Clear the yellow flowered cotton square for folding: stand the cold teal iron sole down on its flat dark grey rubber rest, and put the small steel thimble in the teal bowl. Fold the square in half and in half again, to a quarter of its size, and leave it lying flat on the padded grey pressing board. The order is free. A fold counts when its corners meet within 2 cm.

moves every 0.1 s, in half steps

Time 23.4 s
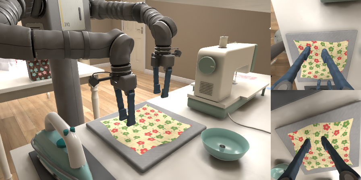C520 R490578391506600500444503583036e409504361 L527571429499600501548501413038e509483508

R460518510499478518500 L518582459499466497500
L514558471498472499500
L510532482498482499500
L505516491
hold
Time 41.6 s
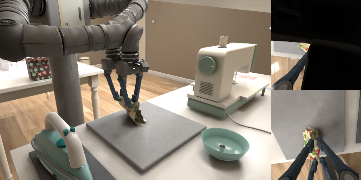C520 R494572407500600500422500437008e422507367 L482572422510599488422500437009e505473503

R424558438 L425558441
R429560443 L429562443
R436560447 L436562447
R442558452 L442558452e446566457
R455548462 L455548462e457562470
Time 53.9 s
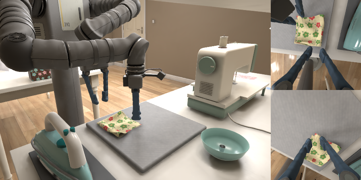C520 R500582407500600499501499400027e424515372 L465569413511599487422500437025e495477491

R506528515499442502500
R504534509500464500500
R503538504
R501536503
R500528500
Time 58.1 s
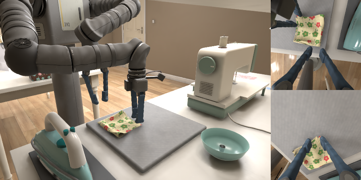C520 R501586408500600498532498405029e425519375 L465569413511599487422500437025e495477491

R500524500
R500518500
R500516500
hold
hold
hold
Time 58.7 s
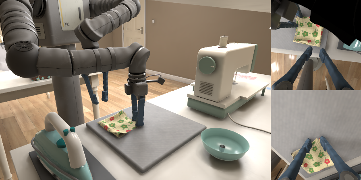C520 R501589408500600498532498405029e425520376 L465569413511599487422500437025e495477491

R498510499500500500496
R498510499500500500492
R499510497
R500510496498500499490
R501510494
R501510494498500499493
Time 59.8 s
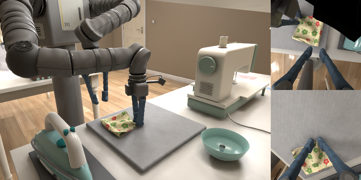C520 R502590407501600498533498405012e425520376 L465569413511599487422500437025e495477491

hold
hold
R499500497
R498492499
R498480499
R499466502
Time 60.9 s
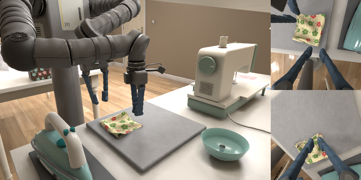C520 R501578407501600498532497405012e425515373 L465569413511599487422500437025e495477491

hold
R500494500
hold
hold
R486500483504500502500 L514504512500500500495
R471498466 L532510524500500500488
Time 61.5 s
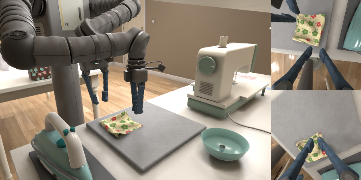C520 R501577407500600498533498405012e425513372 L465569413510599487422500437025e496477491

R448498440504500500500 L561522538e541514545
R432500424 L581534544
R421510418502500501500 L592548541
R420526425 L588560530
R436542442 L569568515
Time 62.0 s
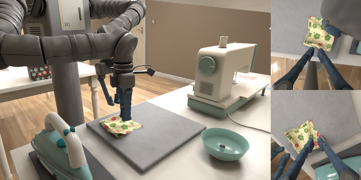C520 R489578393500600500532500405012e410511365 L479575420510599487422500437013e503481500

R454556463 L546570507
R474558481 L523566503
R485552490 L509556505
R491540495 L500542504
R494530499 L496530503
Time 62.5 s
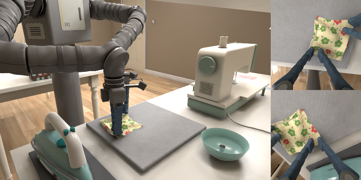C520 R482588389500600500532500405012e403514364 L485587422510599487422500437013e503488502

R496520498 L497518501
hold
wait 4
R498502499 L500500500
R500498500 L499498502
R501496503 L498496504
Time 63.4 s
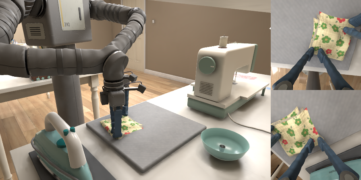C520 R482590388500600500532500405012e403515364 L485589422511599487422500437013e503490502

R503496504 L497496505
R503496506 L494494506
R505494507 L494494506
R505494507 L494494506
R504492505 L497494505
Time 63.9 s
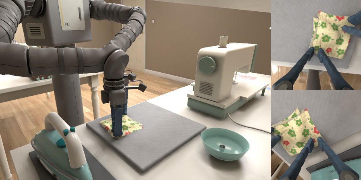C520 R483589389500600500532500405012e403515365 L484588423511599487422500437013e504489502

L498494504
R502496501 L499496502
hold
hold
R500490500 L499488502
R502478501 L501474503
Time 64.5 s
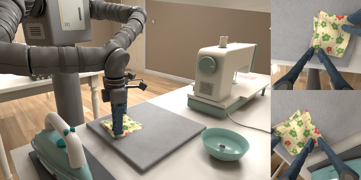C520 R483588390500600500533500405012e404514365 L484587423511599487422500437013e504488502

R506456506 L500446509
R513440514 L502424522500500500514e523450524
R525442530 L506408547
R538454543 L511406576500500500529
R546472554500498500500 L517410603
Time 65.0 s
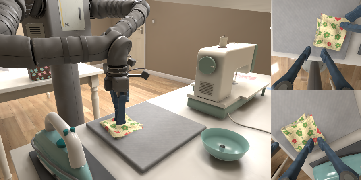C520 R486578393500600500532500405012e408511364 L484574429511598487422500437041e509478508

R547484560501492498511 L518414617502500501515
R542494557504474497500 L519418624
R535500553506454494522e531526523 L518420626502500501512
R531502548507436492500 L516424620
R528504549507426490518 L514432608502500501504e525450609
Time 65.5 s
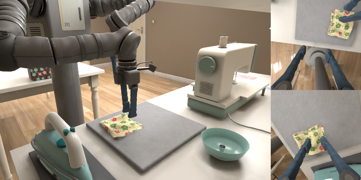C520 R494577404502600502550501413034e416514368 L488558452511598486422500437066e518464530

R526506548507428490500 L511448584
R524506545507436490503 L509464559
R517506536507450492500 L504480534
R512504525503464495500
R508502514502480496500
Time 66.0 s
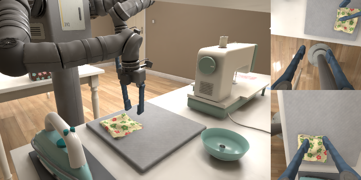C520 R498578412505600508580501440044e419518372 L490550464511599487422500437070e520459542

R505500507
L502500501
hold
hold
hold
R495512502503504504494
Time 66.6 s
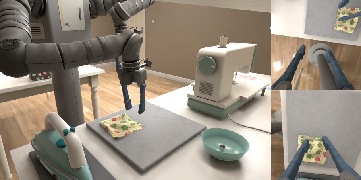C520 R499578413506599509583500444044e419519372 L490550464511599487422500437070e520458542

R491526504503506506500
R489540508505506507500
R492548507
R493546505
R496540503500502500500
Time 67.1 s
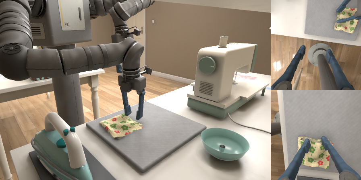C520 R497585414503599511581504442038e419521374 L490550464511599487422500437070e520458542

R499530502
R499524502e493524512
R502518501e492536523
R500514500e487548532
Re489540528
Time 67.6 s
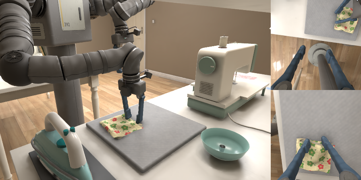C520 R497589414503599511581504441038e417527377 L490550464511599487422500437070e520458542

hold
hold
R498508499
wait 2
R498508499498500499500
R498510499497500496500
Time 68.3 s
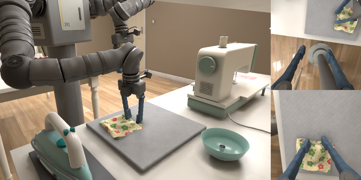C520 R497589414504599510581503441038e416530379 L490550464511599487422500437070e520458542

hold
hold
hold
hold
R498510499501500503500
R497510501501500503504
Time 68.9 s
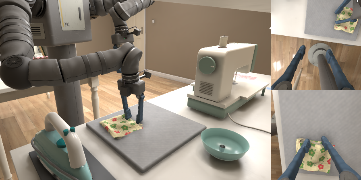C520 R497589414504599510581502441038e416530379 L490550464511599487422500437070e520458542

hold
hold
hold
hold
hold
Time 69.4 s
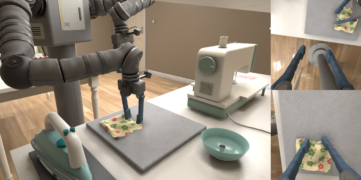C520 R497589414504599510581502441041e416530379 L490550464511599487422500437070e520458542

R497510501502500501505
hold
R495510502502500501507
R494510503
R492510502
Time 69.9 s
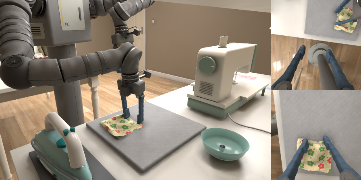C520 R497589414505599510581502441051e416530379 L490550464511599487422500437070e520458542

R491510504
R491510504
hold
hold
hold
R495500502e500504504
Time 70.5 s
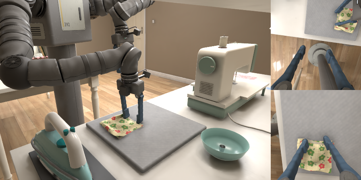C520 R496589415505599510581502441051e415530379 L490550464511599487422500437070e520458542

R497492501
R500478500
R504464497
R507442492
R508426489499502502511
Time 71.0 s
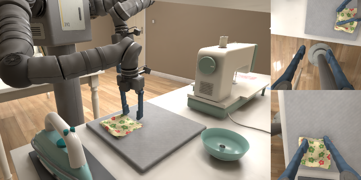C520 R497583414504599510581503441051e416528378 L490550464511599487422500437070e520458542

R518408476496512503500
R526402462490524506521
R530404448487534507500
R532412445486538508525
R528430454487532507500
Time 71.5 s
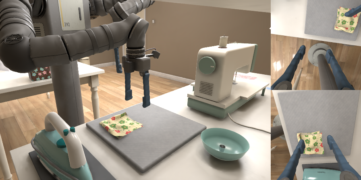C520 R501565406502600503569501428076e424516373 L490550464511599487422500437070e520458542

R521450466490524506500
R511472481
hold
R502496496
hold
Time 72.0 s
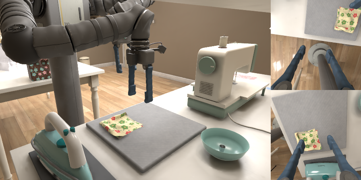C520 R503560403500600500563500422076e428510371 L490550464511599487422500437070e520458542

hold
hold
R500504500500506500497
R499510502500516500488
R497520501500532500500
R496530503500546500475
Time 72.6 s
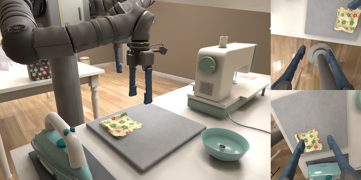C520 R503562403500600500555500417075e428510372 L490550464511599487422500437070e520458542

R496542503498562499500
R495550504498572499471e492522507
R495554504498580499500
R495556504498582499488
R496554503498580499500
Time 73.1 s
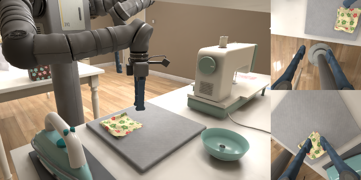C520 R503572404500600499509499400027e426513372 L490550464511599487422500437070e520458542

R496554503498574499500
R496558503498556499500
R499562502498536499500
R499560502500518500500
R499548502
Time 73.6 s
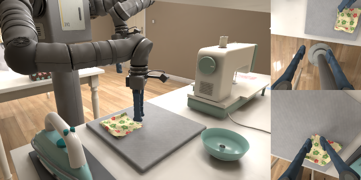C520 R502583404499600498478498402027e425518375 L490550464511599487422500437070e520458542

R499530502
hold
hold
hold
hold
R500504500500486500503
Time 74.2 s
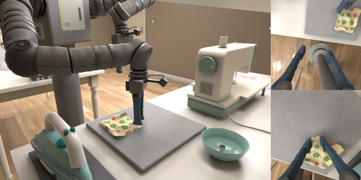C520 R502586404499600499478498403027e425519375 L490550464511599487422500437070e520458542

R502506501500474500500
R501512503500466500500
R501514503500466500500
R501518503500476500500
R499518502
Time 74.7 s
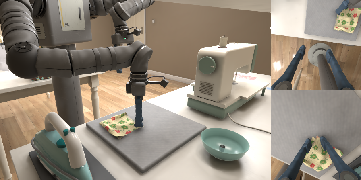C520 R502588405499600498497498400030e424521376 L490550464511599487422500437070e520458542

R499518502
R500514500
R500510500
R500510500
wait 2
R500510500500500500496
R500510500501500498490
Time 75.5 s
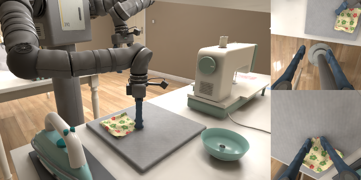C520 R502589405499600499498499400030e424522377 L490550464511599487422500437070e520458542

R501510498501500498490
R499510497500500500490
R498510495500500500497
R498510495498500499492
R498510492
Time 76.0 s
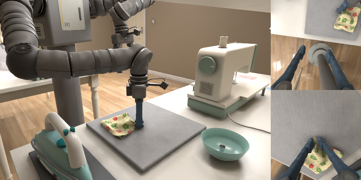C520 R502590404500600499498499400012e424522377 L490550464511599487422500437070e520458542

hold
R498510492
hold
R498510492
R497510494499502502500
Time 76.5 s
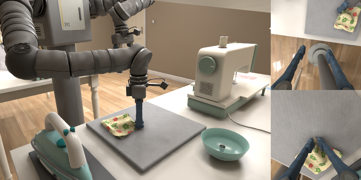C520 R503590403501600499499499400012e424522376 L490550464511599487422500437070e520458542

hold
hold
hold
R498500499
R498492499500500500512
R499482502
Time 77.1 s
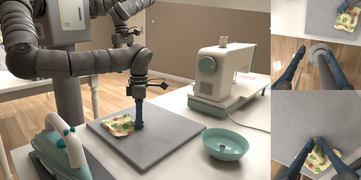C520 R502589403500600499498499400012e424521376 L490550464511599487422500437070e520458542

R500470500500500500528
R503456499
R505446496500500500537
R507444492
R507450490
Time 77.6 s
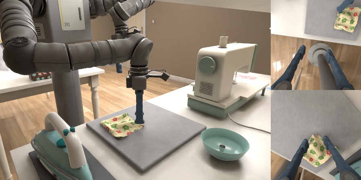C520 R503581403500600499498499400050e425518374 L490550464511599487422500437070e520458542

R507466492
hold
hold
R501498498
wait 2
R498500504500494500500
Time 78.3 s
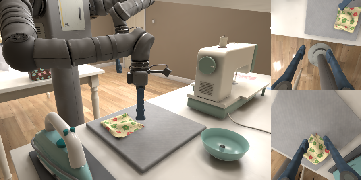C520 R504577402500600499498499400050e426515373 L490550464511599487422500437070e520458542

R496502507501484498500
R492504514502468496500e489516503
R489506519505452496500
R487508527506436494500
R485510531506424494500
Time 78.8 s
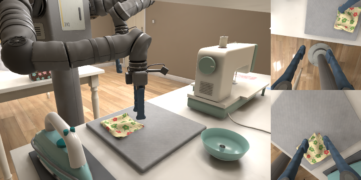C520 R502578404502600501520500402050e423518374 L490550464510599487422500437070e520458542

R484512534507418492500
R484512534508416493500
R482510533508420493500
R485508528507428495500
R488506523505444496500
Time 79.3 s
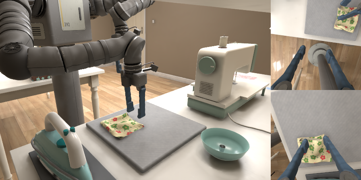C520 R499580411505600507567502426050e419521374 L490550464510599487422500437070e520458542

R493508517504460497500
R496520511503476499500
R499534506
R499540502
R500540500
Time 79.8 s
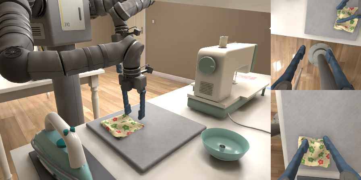C520 R498584413504599510580503440050e418524375 L490550464511599487422500437070e520458542

R500532500
R500524500
R500518500
R500514500e493514508
hold
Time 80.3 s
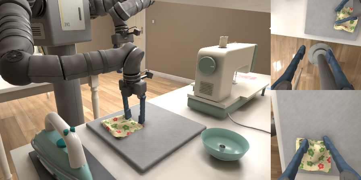C520 R498589413504599510580503440050e418526377 L490550464511599487422500437070e520458542

hold
R498508499500500500500
hold
hold
R500500500
hold
hold
hold
R500500500
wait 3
R500500500500500500504
R500502500
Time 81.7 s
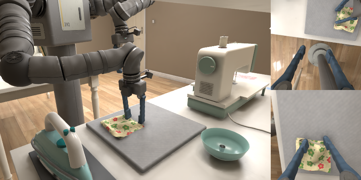C520 R498589413504599510580502440050e417527377 L490550464511599487422500437070e520458542

R500508500
hold
R497508501500500500504
hold
R496508503
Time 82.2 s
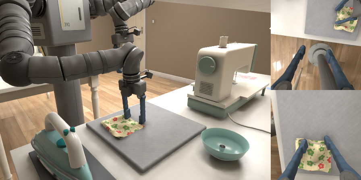C520 R498589413505599509580502440057e417527377 L490550464511599487422500437070e520458542

R495508504
R494508503
R494508503
hold
hold
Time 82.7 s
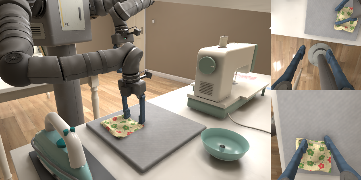C520 R498589413505599509580502440057e417527377 L490550464511599487422500437070e520458542

R500500500500500500500
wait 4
R499506502502500501503
R496508503502500501507
R494510503
R493510505
R494510503
R494510503501500503500
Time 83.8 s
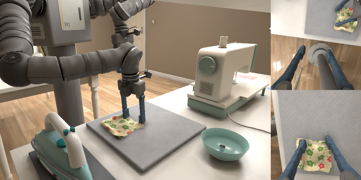C520 R497589414505599510580502440064e417527377 L490550464511599487422500437070e520458542

hold
hold
hold
R496500503
R497492501
R500480500
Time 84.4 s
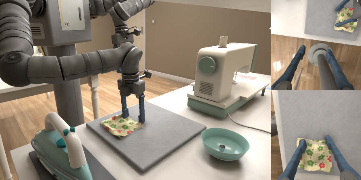C520 R497589414504599510580503440064e417527377 L490550464511599487422500437070e520458542

R504466497
R506446494
R509432487500504500503
R518424476498518504500
R526426464495536504508
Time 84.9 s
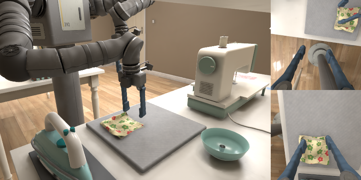C520 R498579412504599510578503438064e419522374 L490550464511599487422500437070e520458542

R535432453492556507500
R540438444489566508503
R540444442489568508500
R537452449491562509500
R528464461493548505500
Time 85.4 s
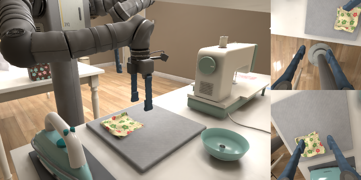C520 R505567402501600503548502412075e427511372 L490550464511599487422500437070e520458542

R520474472494534503500
R511486483
hold
hold
R501498498500502500500
